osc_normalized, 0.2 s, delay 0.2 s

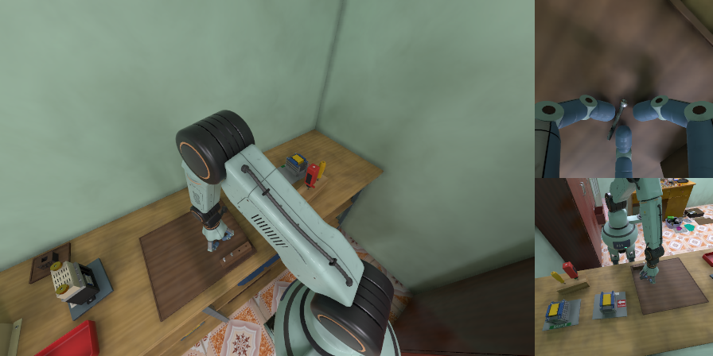R 424 143 9, 0 1 -100, -99 -13 0, 22, tips 0 -19 132, 17 10 133, -16 9 133. Base. Camera 33 164 768, 55 -39 -73, -58 -82 0

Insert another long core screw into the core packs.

[0.000, 0.000, -0.005, 0.000, 0.000, 0.000, 0.69, 0.000, 0.000, 0.000, 0.000, 0.000, 0.000, 0.000, 0.000, 0.000, 0.000, 0.000, 0.000]
